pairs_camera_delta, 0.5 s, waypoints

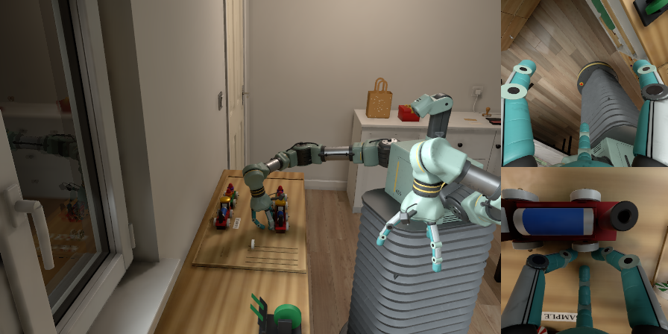R 72 245 1697, 26 89 36, -53 45 -72, 24, tips 0 -20 147, 18 10 147, -17 10 147. L 408 196 989, 0 92 39, -96 -11 27, 142, tips 0 82 147, 71 -41 147, -71 -41 147. Base. Camera 1697, 0 -92 -39

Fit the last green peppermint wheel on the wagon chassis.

R: position x=+3 y=+0 z=+0 rotation rx=+0.0 ry=+0.0 rz=-0.1 grip=-1 index index_x=+0 index_y=+0 index_z=+0 middle middle_x=+0 middle_y=+0 middle_z=+0 | L: position x=+0 y=+0 z=+0 | base forward=+0 left=+0 turn_left=+0.0
